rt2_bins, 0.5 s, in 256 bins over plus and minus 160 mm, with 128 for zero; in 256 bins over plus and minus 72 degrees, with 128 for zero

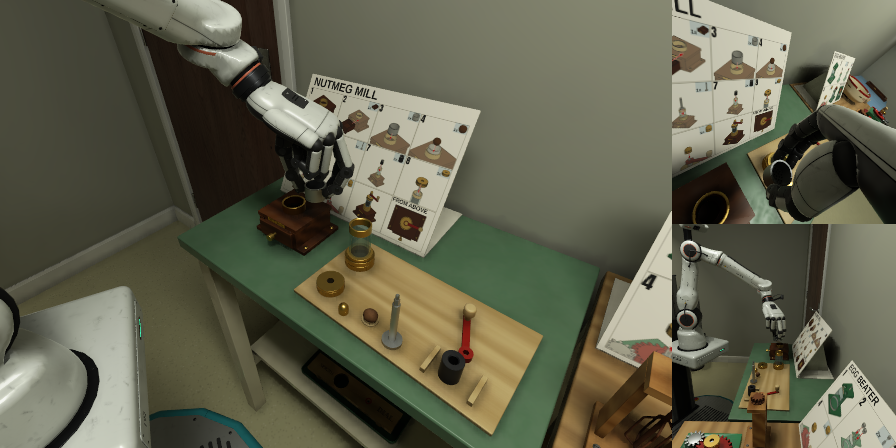R 536 174 162, 1 -1 -100, 80 -60 2, 33, tips 22 39 177, 34 93 178, 9 93 178, -15 61 80, -31 59 72. Base. Camera 330 -362 513, 33 72 -61, 90 -43 -2

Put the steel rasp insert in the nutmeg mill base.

0 112 187 99 127 128 139 221 128 124 128 128 130 128 128 129 128 128 128 128 128 128 128 128 128 128
